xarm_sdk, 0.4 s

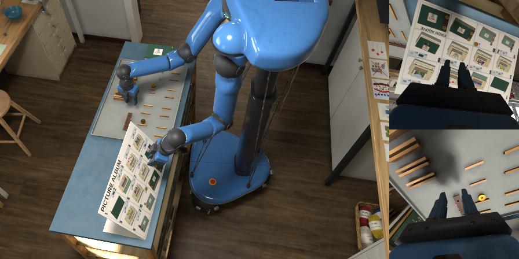R 544 18 80, 0 0 -100, -96 29 0, 36. L 371 422 210, 50 0 -87, 0 100 0, 22. Base. Camera 155 1089 1510, 3 -54 -84, -100 -6 1
right.set_servo_cartesian([544.1, 17.8, 79.8, 179.9, -0.3, -107.0])
right.set_gripper_position(329)
left.set_servo_cartesian([370.9, 422.3, 210.0, 179.9, 29.8, 179.8])
left.set_gripper_position(199)
base.move(0.0, 0.0, 0.0)

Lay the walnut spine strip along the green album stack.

right.set_servo_cartesian([556.7, 91.9, 57.8, 180.1, 0.0, -96.3])
left.set_servo_cartesian([370.8, 422.4, 210.0, 180.0, 29.8, 179.8])
